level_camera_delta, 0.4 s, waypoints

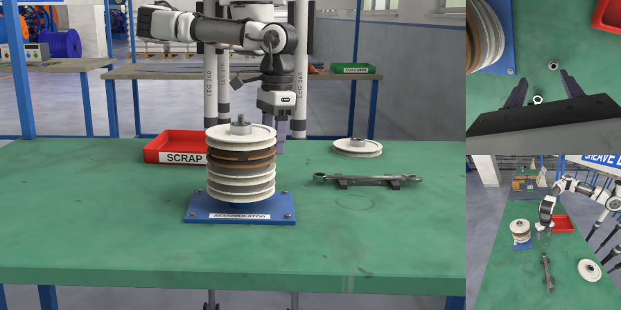R 85 273 937, -4 100 -5, -27 3 96, 65. Base. Camera 358, 0 30 95, 100 1 0

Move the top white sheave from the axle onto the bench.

R493385391480473541500
